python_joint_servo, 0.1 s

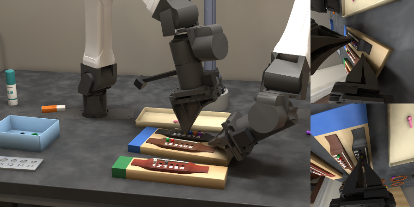R joints 50 3 119 43 85 -19, 250 -73 41, 9 25 -96, -94 35 1, 6. L joints 31 30 109 26 35 19, 293 -15 26, -29 -78 -55, 19 52 -83, 0. Camera 1317 -111 477, -94 -2 -34, -2 100 -1
right.servo_j([0.867, 0.061, 2.072, 0.759, 1.476, -0.336])
right.gripper.move(0.006)
left.servo_j([0.547, 0.517, 1.898, 0.446, 0.613, 0.340])
left.gripper.move(0.000)

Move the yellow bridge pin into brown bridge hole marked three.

right.servo_j([0.867, 0.060, 2.061, 0.773, 1.476, -0.336])
right.gripper.move(0.003)
